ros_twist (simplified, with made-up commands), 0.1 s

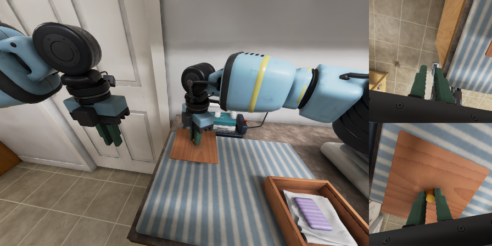R 547 25 971, -1 -1 -100, -81 -58 2, 17. L 435 238 1041, -1 0 -100, -1 -100 0, 15. Base. Head 8 35. Camera 225 16 1269, 81 12 -58, 15 -99 0

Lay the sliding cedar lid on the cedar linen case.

right_twist: {linear: {x: 0.000, y: 0.000, z: 0.000}, angular: {x: 0.00, y: 0.00, z: 0.00}}
right_gripper: {position: 0.000}
left_twist: {linear: {x: 0.000, y: 0.000, z: 0.000}, angular: {x: 0.00, y: 0.00, z: 0.00}}
left_gripper: {position: 0.015}
cmd_vel: {linear: {x: -0.181, y: -0.121}, angular: {z: -0.02}}
head: {pan: 0.00, tilt: 0.00}
